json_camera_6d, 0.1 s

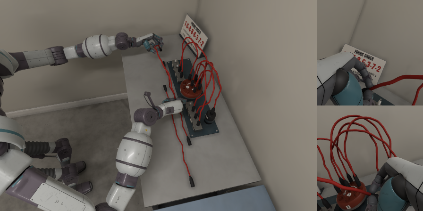R 92 -33 1067, 17 -33 93, 99 7 -16, 0, tips 23 46 133, 27 71 136, 9 56 78. L 13 -371 1290, 78 59 21, -56 80 -21, 0, tips 23 -46 133, 31 -69 136, 9 -55 79. Base. Camera 1835, 0 -53 -85
{"right": {"position": [0.092, -0.033, 1.067], "rotation": [0.013, -0.942, -0.335, 0.985, 0.069, -0.156], "gripper": 0.000, "thumb": [0.023, 0.046, 0.133], "index": [0.027, 0.071, 0.136], "middle": [0.009, 0.056, 0.078]}, "left": {"position": [0.013, -0.371, 1.290], "rotation": [0.289, -0.046, -0.956, -0.556, 0.805, -0.207], "gripper": 0.000, "thumb": [0.023, -0.046, 0.133], "index": [0.031, -0.069, 0.136], "middle": [0.009, -0.055, 0.079]}, "base": [0.000, 0.000, 0.000]}

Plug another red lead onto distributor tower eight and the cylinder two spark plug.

{"right": {"position": [0.093, -0.062, 1.079], "rotation": [0.100, -0.869, -0.485, 0.974, 0.185, -0.131], "gripper": 0.000, "thumb": [0.026, 0.058, 0.128], "index": [0.030, 0.059, 0.130], "middle": [0.009, 0.056, 0.078]}, "left": {"position": [0.028, -0.361, 1.278], "rotation": [0.311, -0.252, -0.917, -0.432, 0.822, -0.372], "gripper": 0.000, "thumb": [0.026, -0.060, 0.126], "index": [0.030, -0.056, 0.128], "middle": [0.009, -0.055, 0.079]}, "base": [0.000, 0.000, 0.000]}
